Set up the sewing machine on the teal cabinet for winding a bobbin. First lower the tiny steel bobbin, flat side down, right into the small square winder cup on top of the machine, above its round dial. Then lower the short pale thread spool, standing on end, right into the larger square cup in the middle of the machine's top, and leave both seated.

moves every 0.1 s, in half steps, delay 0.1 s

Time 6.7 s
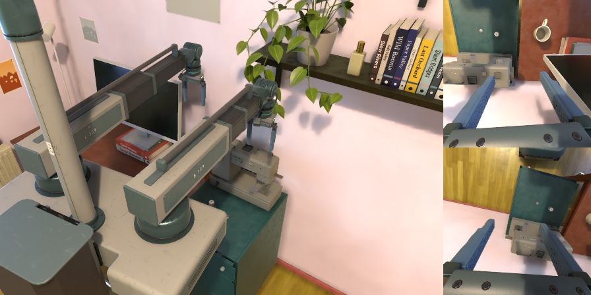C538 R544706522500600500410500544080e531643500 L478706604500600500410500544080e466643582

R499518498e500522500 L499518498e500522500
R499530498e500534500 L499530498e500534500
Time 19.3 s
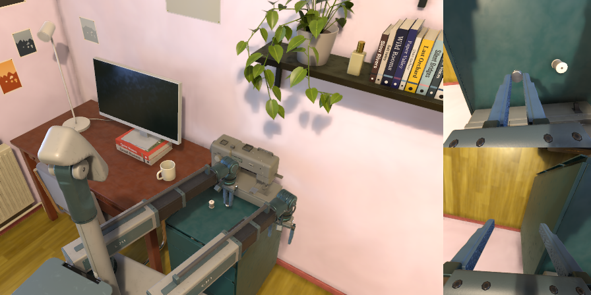C538 R572815500500600500410500544080e554752483 L517814552500600500418500557018e498752536

R497438499e500456500 L497438499e499456498
R497438499e500456500 L499438498e499456498
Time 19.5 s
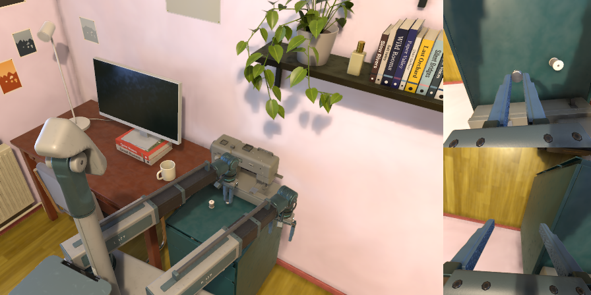C538 R572810500500600500410500544080e554747482 L517810552500600500418500557018e498747536

R497438499e500456500 L500438500e499456498
R499438498e500456500 L500438500e500456500
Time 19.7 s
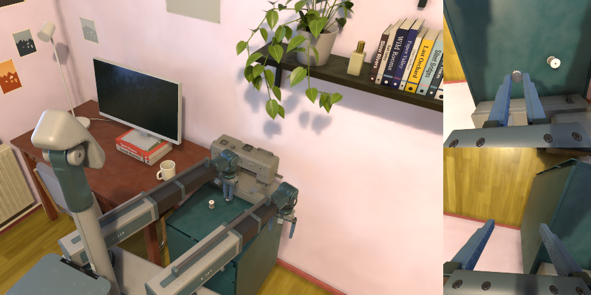C538 R572805500500600500410500544080e554742482 L517805552500600500418500557018e498742536

R500440500e500456500 L497440499e499456498
R500440500e500456500 L497440499e497456499
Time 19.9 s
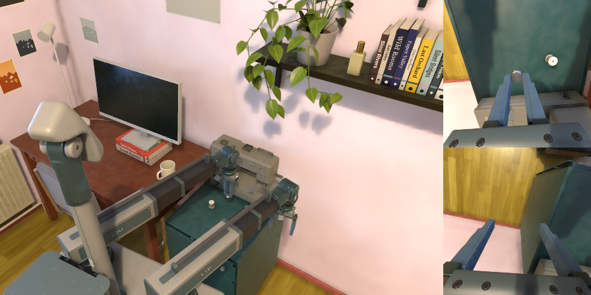C538 R572800500500600500410500544080e554737483 L517800552500600500418500557018e498737536

R497440499e500456500 L497440499e499456498
R497440499e500456500 L499440498e499456498
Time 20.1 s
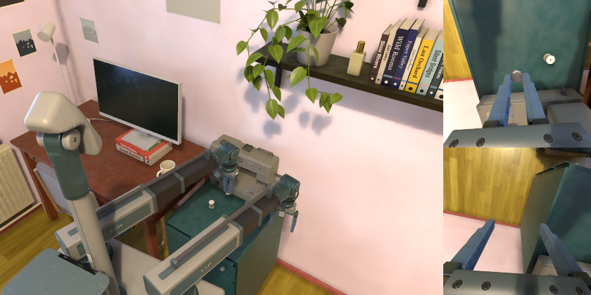C538 R572795500500600500410500544080e554732483 L517795552500600500418500557018e498732536

R497438499e500456500 L499438498e499456498
R499440498e500456500 L499440498e499456498
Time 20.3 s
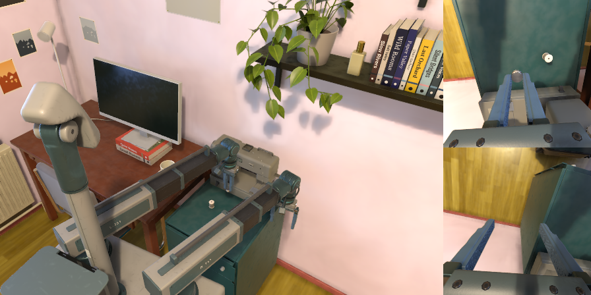C538 R572790500500600500410500544080e554727483 L517790552500600500418500557018e498727535

R499438498e500456500 L497438499e499456498
R499440498e500456500 L497440499e497456499
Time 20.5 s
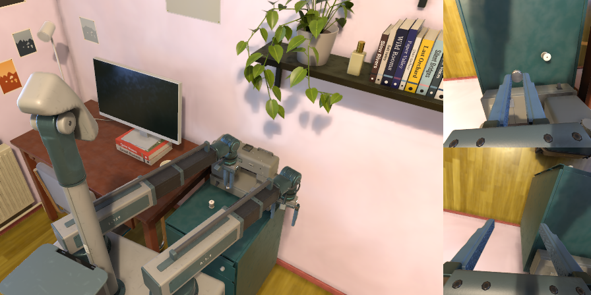C538 R572785500500600500410500544080e554722482 L517784552500600500418500557018e498722535

R497440499e500456500 L498440501e500456500
R497440499e500456500 L500440500e500456500
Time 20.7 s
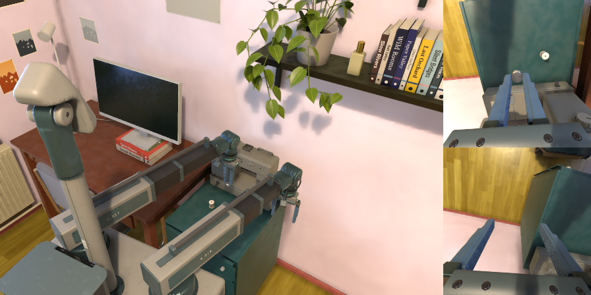C538 R572780500500600500410500544080e554717482 L517780552500600500418500557018e498717536

R497440499e500456500 L497440499e499456498
R499440498e500456500 L497440499e499456498
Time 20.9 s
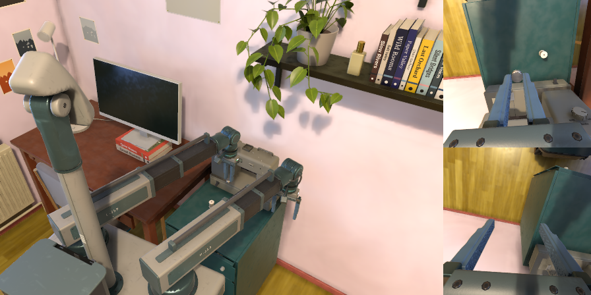C538 R572775500500600500410500544080e554712482 L517775552500600500418500557018e498712536

R499440498e500456500 L497440499e499456498
R498444501e500456500 L499444498e499456498
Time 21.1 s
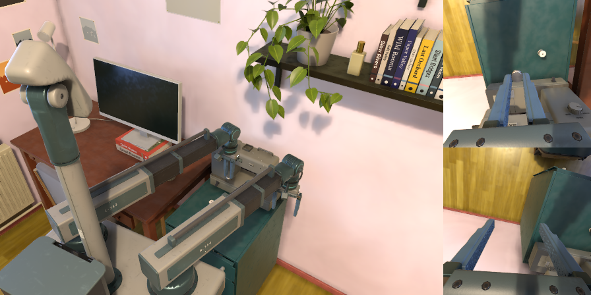C538 R572770500500600500410500544080e554707482 L517770552500600500418500557018e498707536

R498450501e500456500 L499450498e499456498
R497460499e500464500 L499460498e499464498
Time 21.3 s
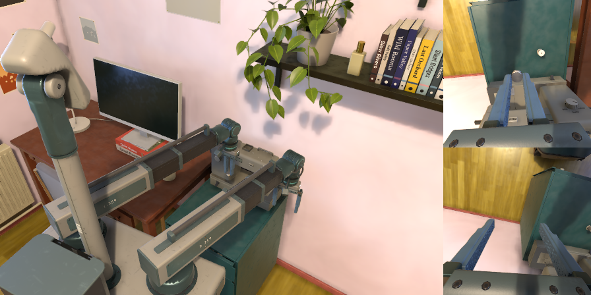C538 R572765500500600500410500544080e554702483 L517765552500600500418500557018e498702536

R499474498e500478500 L497474499e499478498
R499486498e500490500 L497486499e497490499
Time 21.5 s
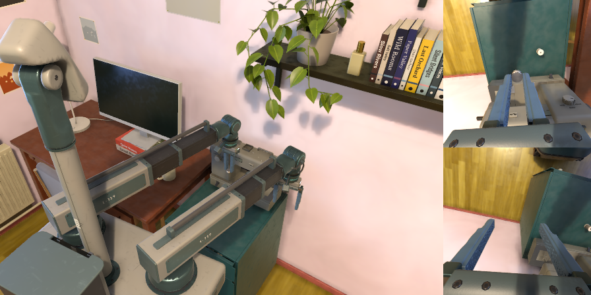C538 R572762500500600500410500544080e554699483 L517762552500600500418500557018e498699535

hold
hold
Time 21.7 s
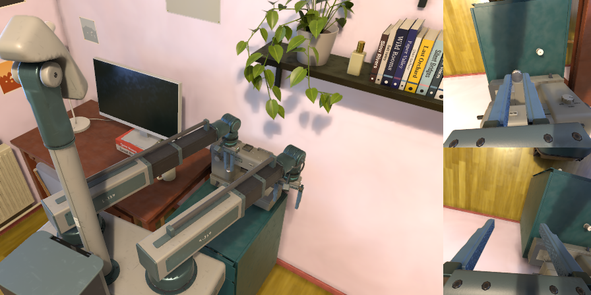C538 R572761500500600500410500544080e554698483 L517761552500600500418500557018e498698536

R497498499
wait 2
L497498517
L496498538
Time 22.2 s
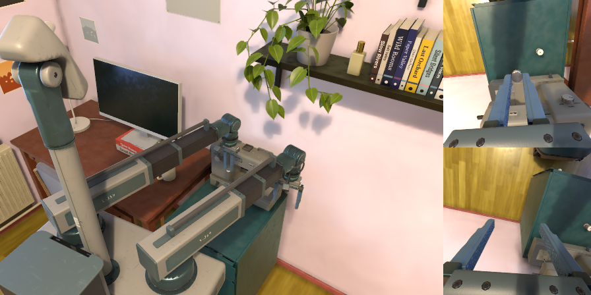C538 R572761500500600500410500544080e554698483 L517761553500600500418500557018e498698537

L495498563
L493496579
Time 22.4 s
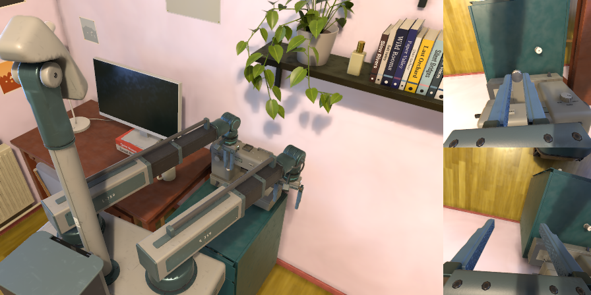C538 R572761500500600500410500544080e554698483 L517761558500600500417500556018e498698543

L491496593502500499500
L491496602
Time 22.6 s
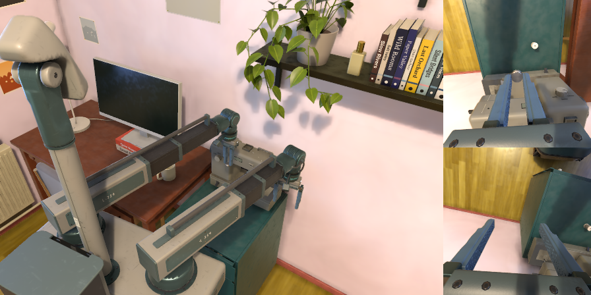C538 R572761500500600500410500544080e554698483 L516761567500600499418500557018e498698552

L489496607
L489496607
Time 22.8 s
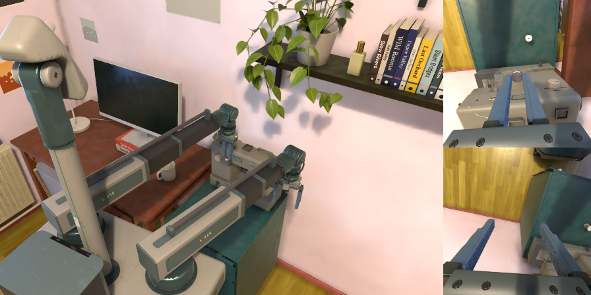C538 R572761500500600500410500544080e554698483 L515761579500600500418500557018e498698563

L491496606
L490496605
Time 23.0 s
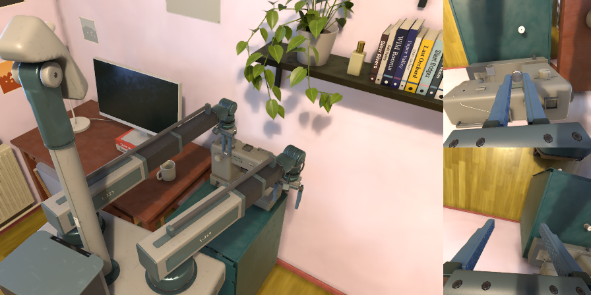C538 R572761500500600500410500544080e554698482 L514761591500600500418500557018e498698574

L491496597
L492496586
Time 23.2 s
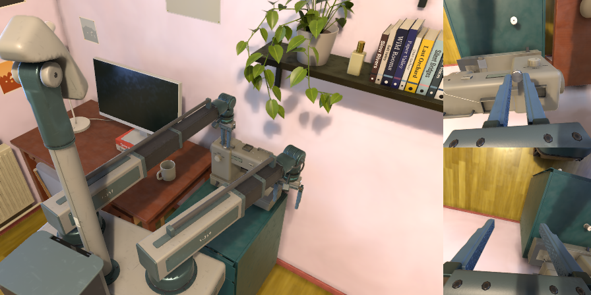C538 R572761500500600500410500544080e554698482 L514762602500600500418500557018e498698584

L494496565
L496496546
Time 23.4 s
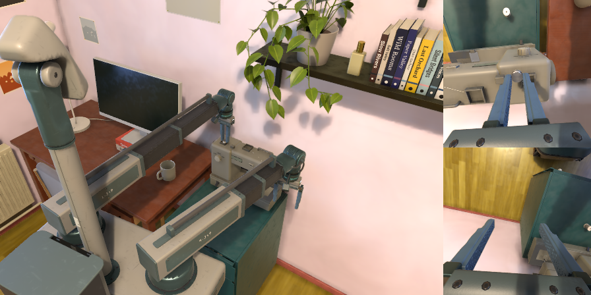C538 R572761500500600500410500544080e554698482 L513762611500600500418500557018e498698592

L496496524
hold
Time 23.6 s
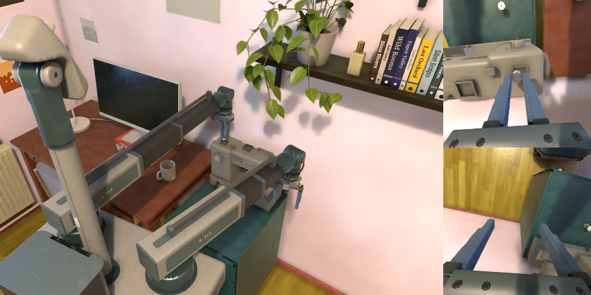C538 R572761500500600500410500544080e554698482 L513762615500600500418500557018e498698595

hold
hold
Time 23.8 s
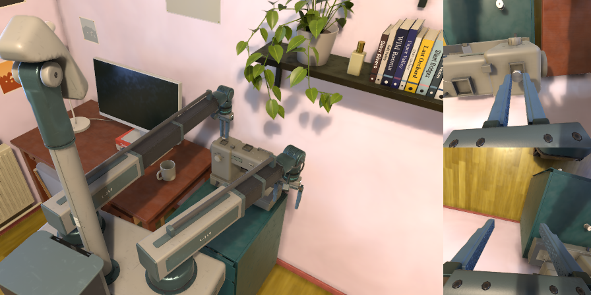C538 R572761500500600500410500544080e554698482 L513762616500600500418500557018e498698595

hold
hold
R499500498 L499500498
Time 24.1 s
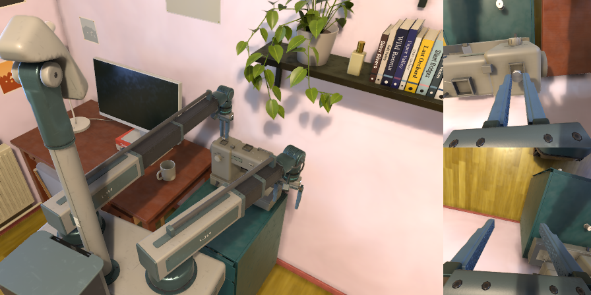C538 R572761500500600500410500544080e554698482 L513762616500600500418500557018e498698595

R499512498e500516500 L499512498e502516504
R499526498e500530500 L497526499e502530504
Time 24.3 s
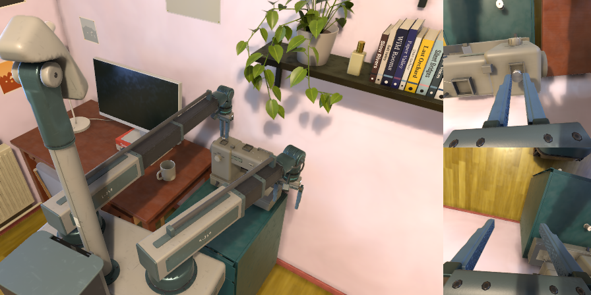C538 R572762500500600500410500544080e554700482 L513762616500600500418500557018e498700595

R497532499e500536500 L498532501e500536504
R497524499e500528500 L497524499e502528504
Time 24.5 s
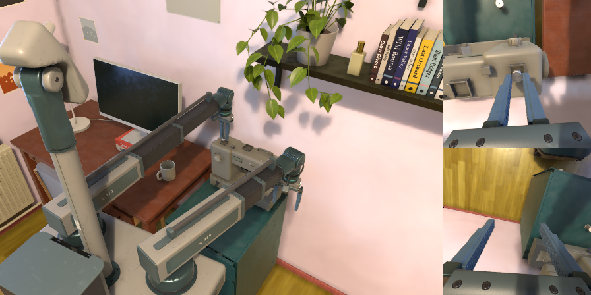C538 R572766500500600500410500544080e554704482 L513766616500600500418500557018e498704595

L499508498
hold
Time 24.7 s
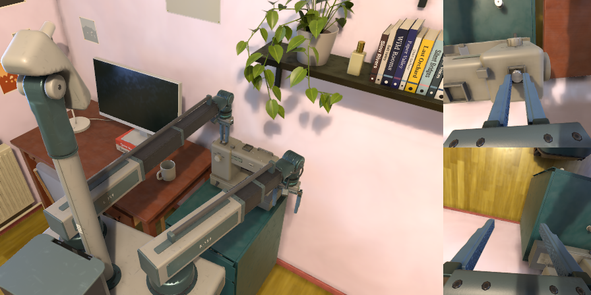C538 R572768500500600500410500544080e554705482 L513768616500600500418500557018e498705595

hold
hold
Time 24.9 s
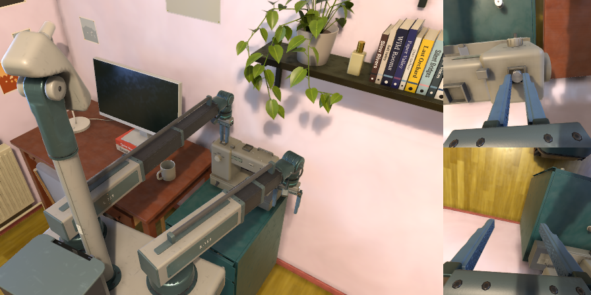C538 R572768500500600500410500544080e554705482 L513768616500600500418500557018e498705595

L499496498500500500513
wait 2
L497496499
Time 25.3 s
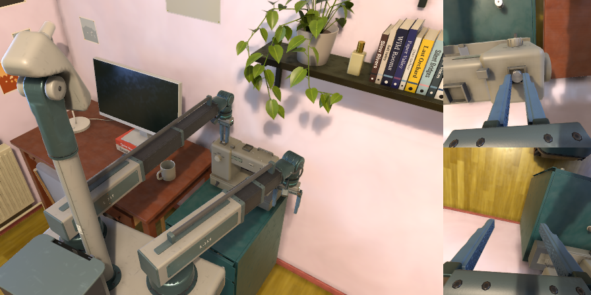C538 R572768500500600500410500544080e554705482 L513768616500600500418500557025e498705595

hold
hold
